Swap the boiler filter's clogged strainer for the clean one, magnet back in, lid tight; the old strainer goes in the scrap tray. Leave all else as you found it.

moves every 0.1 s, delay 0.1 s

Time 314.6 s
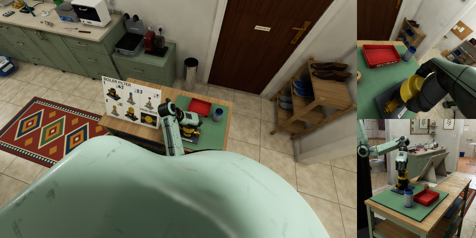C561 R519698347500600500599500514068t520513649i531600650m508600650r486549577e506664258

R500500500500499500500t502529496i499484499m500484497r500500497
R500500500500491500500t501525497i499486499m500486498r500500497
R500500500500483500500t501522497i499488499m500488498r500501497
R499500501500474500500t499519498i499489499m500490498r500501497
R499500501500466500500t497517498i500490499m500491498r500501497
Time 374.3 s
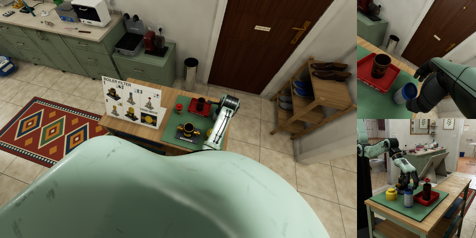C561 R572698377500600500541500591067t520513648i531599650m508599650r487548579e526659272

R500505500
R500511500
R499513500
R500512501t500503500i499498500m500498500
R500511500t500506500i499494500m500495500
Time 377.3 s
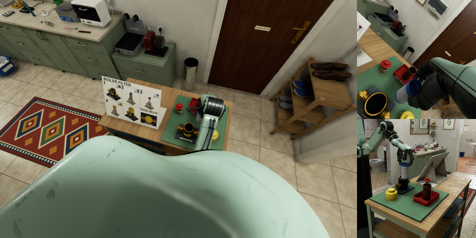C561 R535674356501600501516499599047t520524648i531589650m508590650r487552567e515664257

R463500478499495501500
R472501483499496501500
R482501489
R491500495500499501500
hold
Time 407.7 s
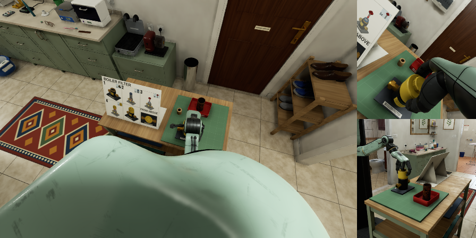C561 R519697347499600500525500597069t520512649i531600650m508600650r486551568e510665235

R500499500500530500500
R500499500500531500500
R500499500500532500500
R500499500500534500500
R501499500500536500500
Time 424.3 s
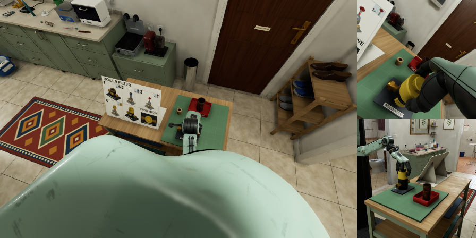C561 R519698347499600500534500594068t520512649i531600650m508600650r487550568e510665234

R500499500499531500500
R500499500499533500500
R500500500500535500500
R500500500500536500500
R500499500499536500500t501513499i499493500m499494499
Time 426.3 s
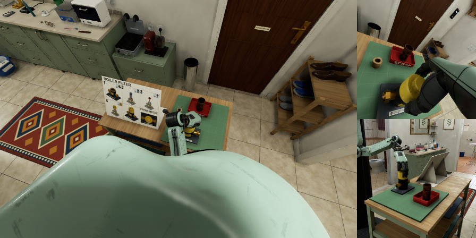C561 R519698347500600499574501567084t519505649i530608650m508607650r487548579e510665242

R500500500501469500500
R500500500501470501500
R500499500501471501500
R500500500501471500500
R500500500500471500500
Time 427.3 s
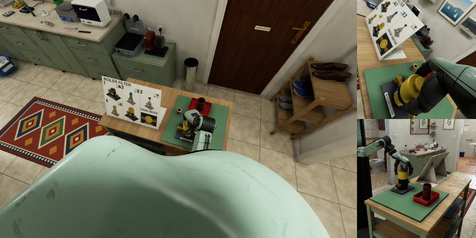C561 R519698347500600500465500594084t519505649i530608650m508607650r487548579e510665241

R500500501499464500500
R500500501499463501500
R500500500499464501500
R500500500499466500500t500501500i500498500m500498500
R500500500499472500500t500505500i500495500m500495500
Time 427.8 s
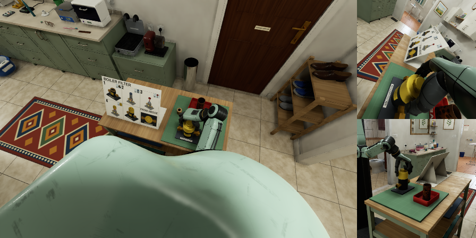C561 R519698347500600501413499549084t519505649i530608650m508607650r487548579e517663259

R500500500499480500500t500508500i500491500
R500500499499490500500t500504500i500495500m500495500
R500499499499500500500t500503500i500495500m500495500
R500500499499510500500t500501500i500499500m500499500
R500500500500520500500t501516499i500492500m500493499r500500498
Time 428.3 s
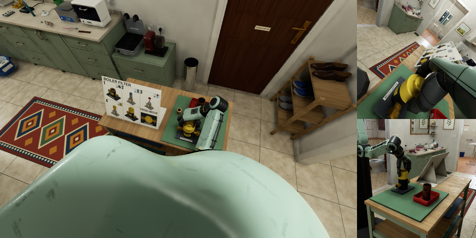C561 R519698347500600500402500521072t519510649i530601650m508601650r487548579e520661267

R500500500500529500500t502530496i499485499m500487497r500500496
R500500499500534500500t503536494i499482498m499484496
R500500499500536500500t503532495i498484498m499486497r500500496
R500500500500537499500t503530495i498483498m500485497r500500497
R500499500500537499500t503525497i498486499m500487498r500500497
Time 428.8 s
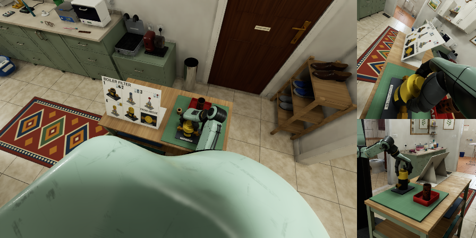C561 R519698347499600499428500569067t519513649i531600650m508599650r487548575e515664253

R500499500501536499500t502521498i499488499m500490499r500501497
R500500499501534499500t502518498i499489499m500491499r500501497
R500499499501532500500t501515499i499491500m500493499r500501497
R500499500500531500500t501513499r500501497
R500500500500530499500m500493499
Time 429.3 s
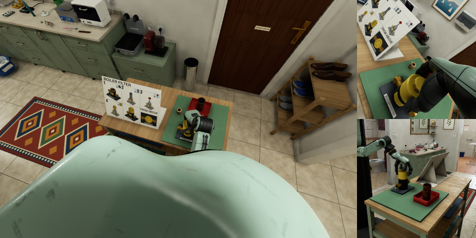C561 R519698347499600500486500599068t519513649i531600650m508600650r487550570e509665237

R500500499500529499500i499491499r500502498
R500499499500529499500t502515499
R500499500500529500500t501516499i499490499m500492499
R500499500500530500500
R500499500500531500500m500493499
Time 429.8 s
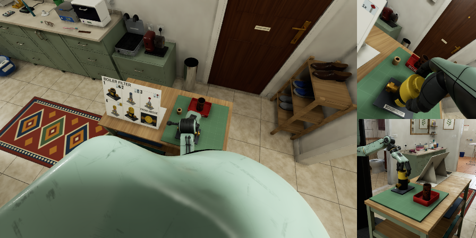C561 R519698347499600500542500591068t520512649i531600650m508599650r487552567e510665235

R500499500499532500500
R500500500499534500500
R500500500499536500500
R500499500499537500500
R500499500499532500500t503515499i498491500
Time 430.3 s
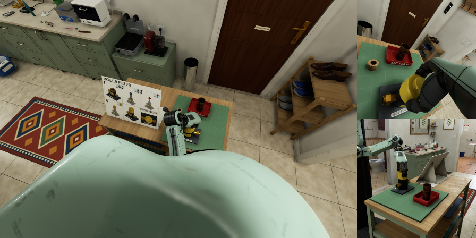C561 R519698347499600500588500547068t518512649i531600650m508599650r487552567e509665247

R500499499499525500500
R500499499499516500500t507515499
R500499500499507500500
R500499500t509514499i498492499
hold
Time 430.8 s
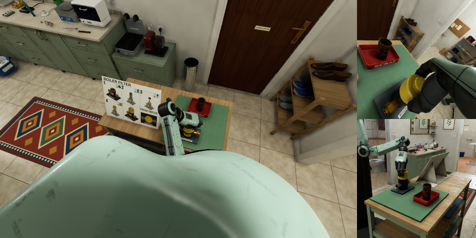C561 R519698347500600500600500510068t515512648i531599650m508599650r487552567e506664258

Rt510514499
Rt511514500
Rt510513500i498493500m500494499
Rt505506500i499497500m500497500
Rt499500500i500499500m499500500
R500499501500501500500t499500500i500501500m500501500
Rt499500500
R500496500500499500500t500499500i500501500m500501500
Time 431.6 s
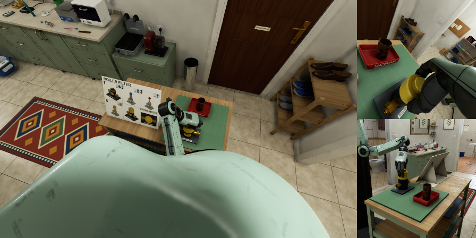C561 R519698347500600500599500510071t515510648i531600650m508600650r487552567e506664258

R500491499500497500500i500502500m500502500
R500484499500494500500t501495500i500505500m500506500r500499501
R500476500500490500500t503493500i500508500m500508500r500498506
R501471500500487500500t503493500i500508500m500508500r500497508
R501468500500485500500t503496500r500497508
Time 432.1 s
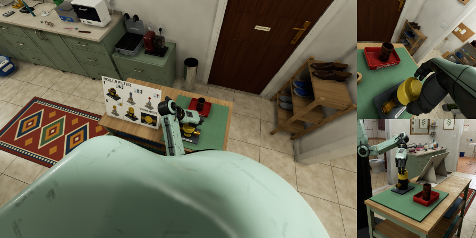C561 R519691347500600500598500520081t516506649i531606650m508606650r487551569e506664258

R500469500500486500500r500499506
R500472500500487500500r500500504
R500478500500490500500
R500485500500493500500r500500502
R500492500500496500500r500500501
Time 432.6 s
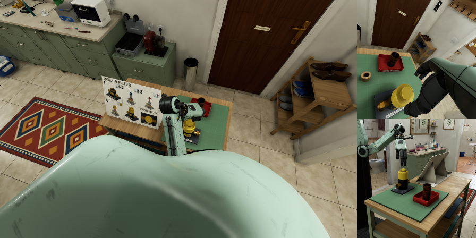C561 R519675347500600500590500544090t519502648i531611650m508611650r487548579e507664258

hold
hold
hold
hold
hold
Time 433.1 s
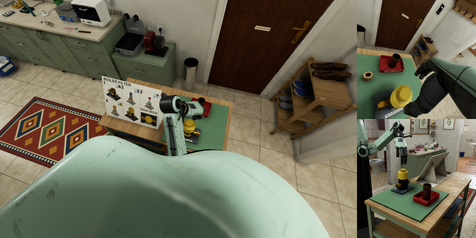C561 R519673347500600500588500547090t519502648i531611650m508611650r487548580e507664258

hold
hold
hold
hold
hold
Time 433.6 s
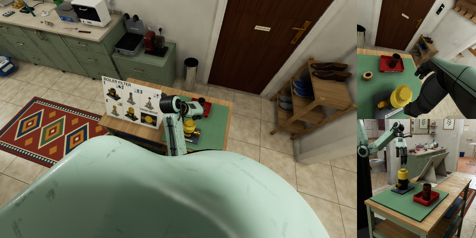C561 R519673347500600500588500547090t519502648i531611650m508611650r487548580e507664258

done
